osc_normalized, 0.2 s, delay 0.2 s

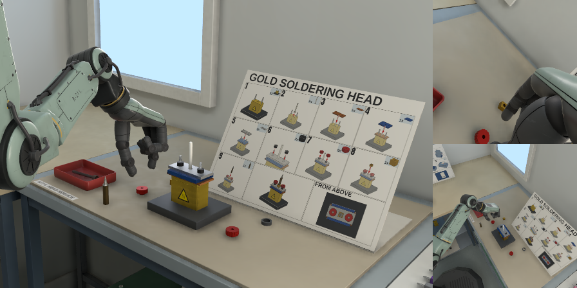R 522 274 928, 3 -14 -99, 99 17 1, 22, tips 20 27 148, 20 84 150, 8 52 90, -13 49 80. Camera -101 -682 1360, 63 71 -32, 76 -65 4

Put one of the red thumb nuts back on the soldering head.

[0.000, 0.001, -0.004, 0.000, 0.000, 0.000, 0.72, 0.000, 0.016, -0.001, -0.003, -0.012, -0.001, 0.000, 0.000, 0.006, 0.000, -0.004, -0.003]
